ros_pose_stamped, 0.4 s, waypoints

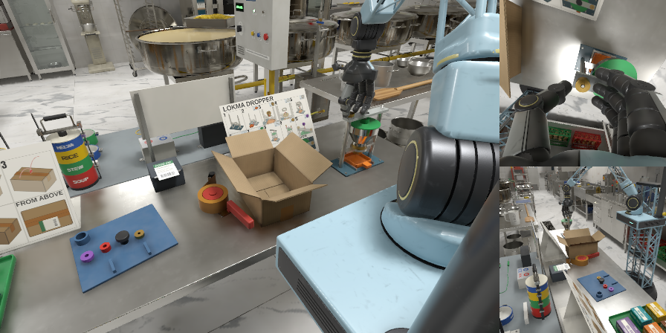R 601 -365 1069, 0 0 -100, 22 -98 0, 38, tips 0 -32 176, 30 30 178, 0 29 178, -30 30 178. Camera -86 406 1470, 74 -37 -56, -46 -89 -3
pose: {position: {x: 0.6014, y: -0.3655, z: 1.0687}, orientation: {x: 0.994, y: 0.112, z: 0.000, w: 0.002}}
gripper: {position: 0.0383}
thumb: {thumb_x: 0.0000, thumb_y: -0.0322, thumb_z: 0.1763}
index: {index_x: 0.0303, index_y: 0.0296, index_z: 0.1779}
middle: {middle_x: 0.0000, middle_y: 0.0295, middle_z: 0.1782}
ring: {ring_x: -0.0303, ring_y: 0.0297, ring_z: 0.1778}

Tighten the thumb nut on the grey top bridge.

pose: {position: {x: 0.6014, y: -0.3663, z: 1.0683}, orientation: {x: 0.877, y: 0.481, z: 0.001, w: 0.002}}
thumb: {thumb_x: 0.0000, thumb_y: -0.0324, thumb_z: 0.1762}
index: {index_x: 0.0303, index_y: 0.0297, index_z: 0.1778}
middle: {middle_x: 0.0000, middle_y: 0.0293, middle_z: 0.1783}
